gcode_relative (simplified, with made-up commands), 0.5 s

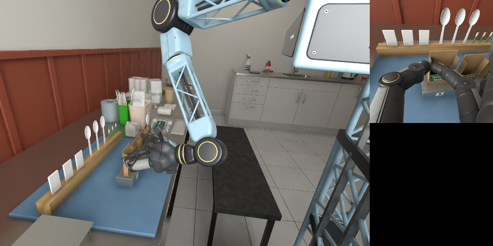R 562 61 120, 95 9 -31, 10 -99 3, 0, tips 0 -13 176, 30 111 168, 0 8 178, -30 114 166. Base. Camera 200 513 482, 34 -86 -37, -92 -39 7

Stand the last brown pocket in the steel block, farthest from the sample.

G91 G1 X-0.5 Y-0.2 Z-11.2
M100 (index) 0.0 1.5 -0.5
